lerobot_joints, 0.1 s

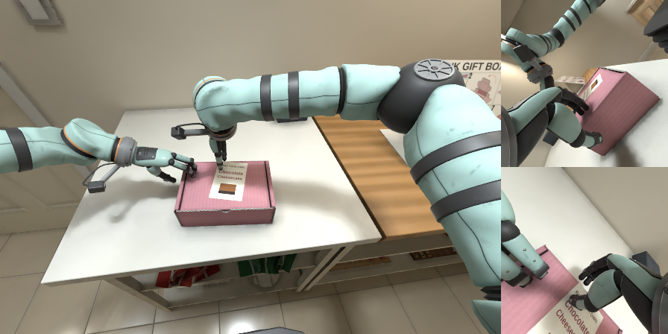R joints 108 35 -88 88 105 -88 108, 539 6 943, -24 0 -97, 97 -5 -24, 29, tips 13 18 104, 18 60 106, 3 60 105. L joints 96 67 -99 96 -18 45 65, 507 102 933, 8 -43 -90, 9 90 -42, 44, tips 13 -11 104, 18 -67 105, 3 -68 105. Torso joints 203. Base. Head -8 38. Camera 168 -11 1323, 66 -11 -74, -14 -99 3
{"right_j1.pos": 108.0, "right_j2.pos": 34.7, "right_j3.pos": -88.3, "right_j4.pos": 88.3, "right_j5.pos": 105.2, "right_j6.pos": -88.4, "right_j7.pos": 107.8, "right_grip.pos": 36, "right_thumb_x.pos": 12.9, "right_thumb_y.pos": 18.4, "right_thumb_z.pos": 104.2, "right_index_x.pos": 17.7, "right_index_y.pos": 60.4, "right_index_z.pos": 105.5, "right_middle_x.pos": 3.3, "right_middle_y.pos": 59.7, "right_middle_z.pos": 105.4, "left_j1.pos": 95.6, "left_j2.pos": 67.2, "left_j3.pos": -99.5, "left_j4.pos": 96.4, "left_j5.pos": -17.9, "left_j6.pos": 44.7, "left_j7.pos": 65.4, "left_grip.pos": 55, "left_thumb_x.pos": 12.5, "left_thumb_y.pos": -10.7, "left_thumb_z.pos": 104.4, "left_index_x.pos": 18.0, "left_index_y.pos": -67.3, "left_index_z.pos": 105.1, "left_middle_x.pos": 3.3, "left_middle_y.pos": -67.8, "left_middle_z.pos": 105.5, "t1.pos": 203.0, "forward.pos": 0.0, "left.pos": 0.0, "turn_left.pos": 0.0, "pan.pos": -8.0, "tilt.pos": 37.7}

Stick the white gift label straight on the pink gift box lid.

{"right_j1.pos": 107.8, "right_j2.pos": 34.8, "right_j3.pos": -88.3, "right_j4.pos": 88.3, "right_j5.pos": 105.1, "right_j6.pos": -88.3, "right_j7.pos": 107.6, "right_grip.pos": 36, "right_thumb_x.pos": 13.1, "right_thumb_y.pos": 18.9, "right_thumb_z.pos": 104.2, "right_index_x.pos": 17.6, "right_index_y.pos": 60.5, "right_index_z.pos": 105.5, "right_middle_x.pos": 3.4, "right_middle_y.pos": 59.3, "right_middle_z.pos": 105.4, "left_j1.pos": 95.8, "left_j2.pos": 66.5, "left_j3.pos": -100.3, "left_j4.pos": 96.1, "left_j5.pos": -18.5, "left_j6.pos": 44.2, "left_j7.pos": 66.0, "left_grip.pos": 37, "left_thumb_x.pos": 12.5, "left_thumb_y.pos": -11.2, "left_thumb_z.pos": 104.4, "left_index_x.pos": 17.6, "left_index_y.pos": -62.8, "left_index_z.pos": 105.3, "left_middle_x.pos": 3.5, "left_middle_y.pos": -63.0, "left_middle_z.pos": 105.5, "t1.pos": 202.5, "forward.pos": 0.2, "left.pos": 0.0, "turn_left.pos": 0.0, "pan.pos": -8.1, "tilt.pos": 37.6}
